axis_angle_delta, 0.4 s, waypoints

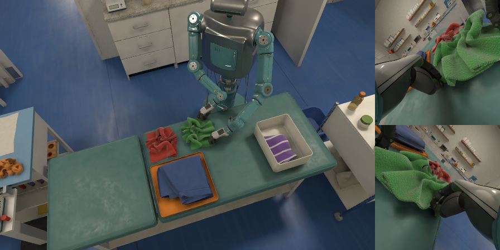R 477 15 712, 22 -16 -96, 77 -58 28, 0, tips 16 48 120, 25 52 123, 4 54 123. L 609 168 713, 21 -18 -96, -73 63 -28, 2, tips 16 -42 121, 20 -59 125, 4 -60 124. Base. Camera 1388 526 2253, -44 -32 -84, -49 87 -7

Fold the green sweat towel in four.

right position: 0.3 -0.3 -0.3; rotation: -0.59 0.59 -0.56 0.2; thumb: 0.2 2.0 -1.0; index: -0.6 -1.6 -0.7; middle: 0.0 -0.5 -0.2
left position: 0.2 -0.2 -0.2; gripper: 0.0; thumb: 0.3 -2.3 -1.1; index: 0.0 1.9 -0.8; middle: 0.1 0.8 -0.4
base: 0.0 0.0 0.0
